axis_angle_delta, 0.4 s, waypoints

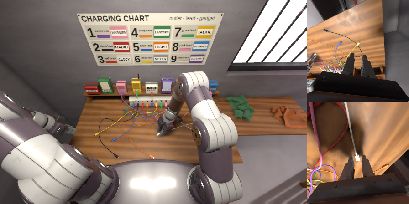R 368 -46 850, -21 30 -93, -92 -39 8, 25. L 301 418 1026, 25 -19 -95, 49 87 -5, 24. Base. Head 0 52. Camera 17 1 1621, 61 0 -79, 0 -100 0

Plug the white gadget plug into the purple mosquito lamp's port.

right position: 0.0 0.0 -1.3; rotation: -0.18 -0.40 0.90 0.4
left position: 0.0 0.0 0.0
